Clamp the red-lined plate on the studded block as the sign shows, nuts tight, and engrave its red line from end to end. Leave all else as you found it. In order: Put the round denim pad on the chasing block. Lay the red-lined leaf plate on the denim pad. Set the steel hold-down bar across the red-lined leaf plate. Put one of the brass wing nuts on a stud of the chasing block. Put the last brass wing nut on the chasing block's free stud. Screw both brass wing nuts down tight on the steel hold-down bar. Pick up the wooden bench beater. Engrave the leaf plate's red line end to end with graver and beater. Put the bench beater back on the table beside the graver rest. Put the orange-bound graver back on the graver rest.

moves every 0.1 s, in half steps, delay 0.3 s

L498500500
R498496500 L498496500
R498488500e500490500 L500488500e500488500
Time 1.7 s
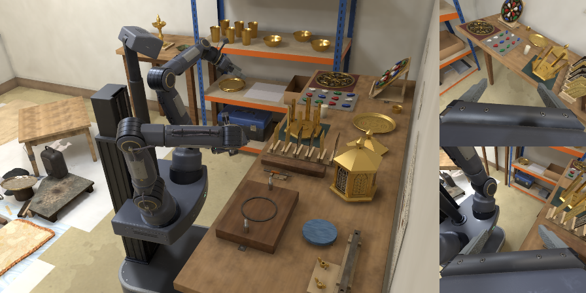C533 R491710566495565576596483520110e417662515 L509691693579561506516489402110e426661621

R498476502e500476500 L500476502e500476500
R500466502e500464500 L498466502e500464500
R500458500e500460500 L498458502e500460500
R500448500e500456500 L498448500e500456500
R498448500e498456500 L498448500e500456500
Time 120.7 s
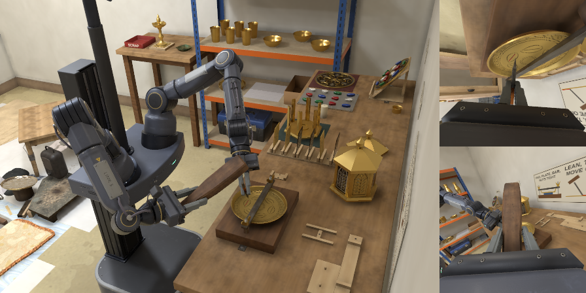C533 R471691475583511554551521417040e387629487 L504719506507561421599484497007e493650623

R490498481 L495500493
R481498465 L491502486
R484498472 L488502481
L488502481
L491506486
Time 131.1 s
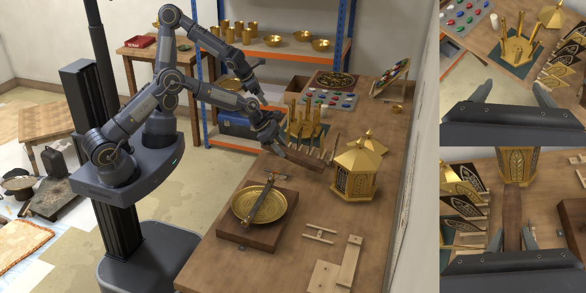C533 R546729575559577474459500409039e442649580 L531703645553585505509500400088e436612665

R495528503
R494524501
R492524500
R492524500
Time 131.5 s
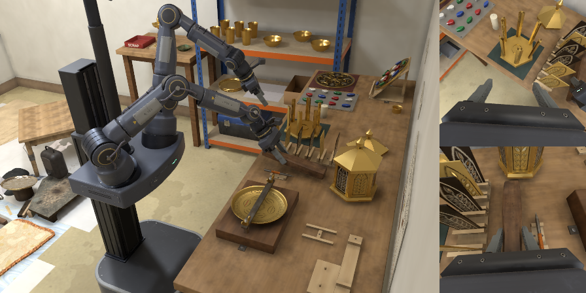C533 R547737577559576474459500409039e444655583 L531703645553585505509500400088e436612665

R494520501500502500521
R496512501
R496506499
hold
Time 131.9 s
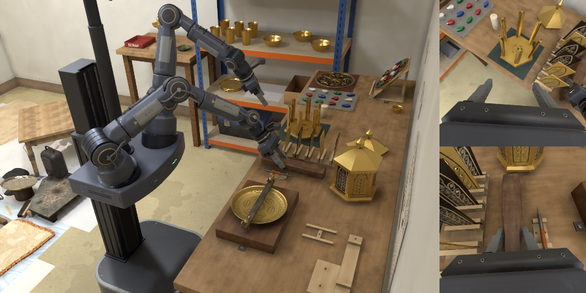C533 R546742577559576474459500409039e444657584 L531703645553585505509500400088e436612665

hold
hold
hold
hold
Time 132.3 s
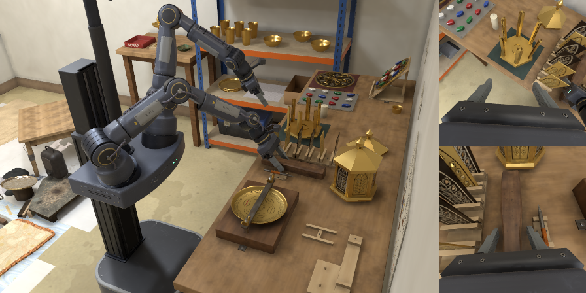C533 R546743577559577473459500409060e444658584 L531703645553585505509500400088e436613665

hold
hold
R497496497 L495496497
L495496495
R497498497
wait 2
R498480500
R497460497
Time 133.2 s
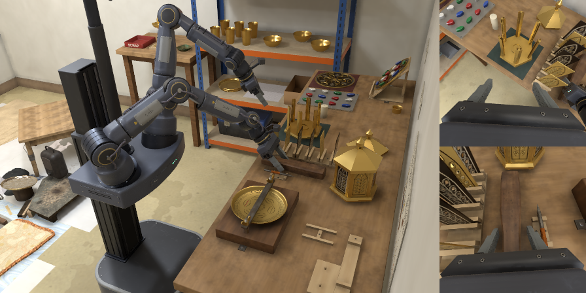C533 R545743577559577473459500409060e444658584 L530703645553585505508500400088e436612664

R495440497
R491430496500500500507
R470422496
R448422493500500500516
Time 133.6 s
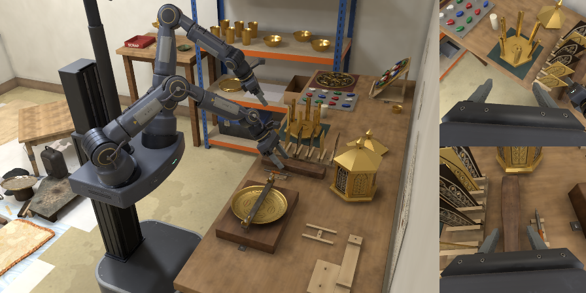C533 R545736577559577473459500409060e443653583 L530703645553585505508500400088e436612664

R430422491500500500500
R419426489500500500508
R417428488
R423436487500500502504e428440495 L498498500
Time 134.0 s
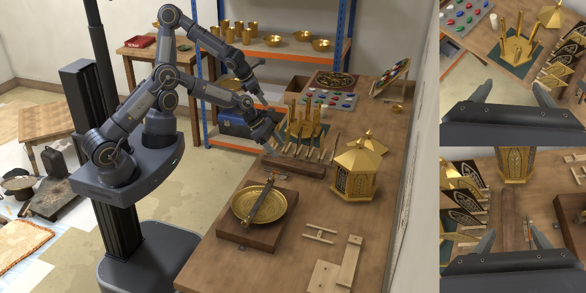C533 R536720576559577474459500409076e433638581 L530703645553585505509500400088e436612664

R442452492e446460496
R460468494e464474494
R480484496e482488496
Re494498499
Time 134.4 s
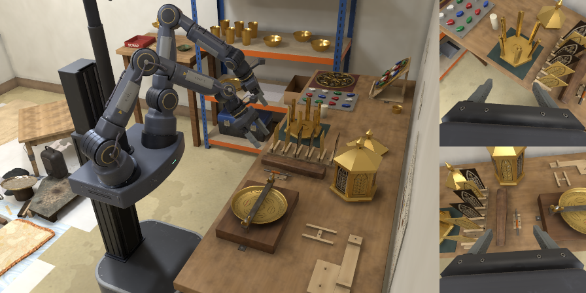C533 R521707574559577474459500409088e418625579 L530703645553585505508500400088e436613665

hold
R498498500
hold
hold
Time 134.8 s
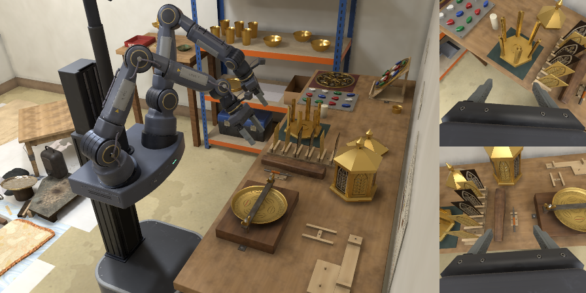C533 R519706573558577474459500409088e416624579 L531703645553585505509500400088e436613665

hold
hold
hold
hold
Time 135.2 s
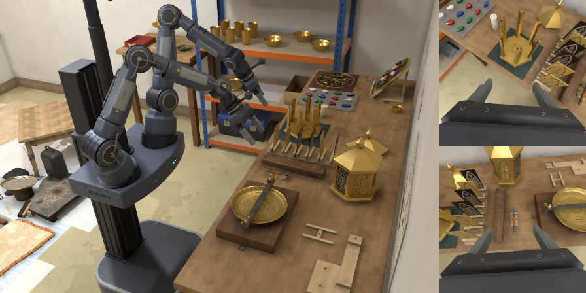C533 R519706573558577474459500409088e416624579 L531703645553585505509500400088e436613664

hold
hold
hold
hold
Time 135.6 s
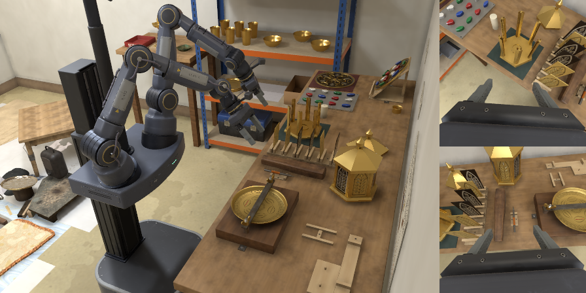C533 R519706573558577474459500409088e416624579 L531703645553585505509500400088e436613664

done
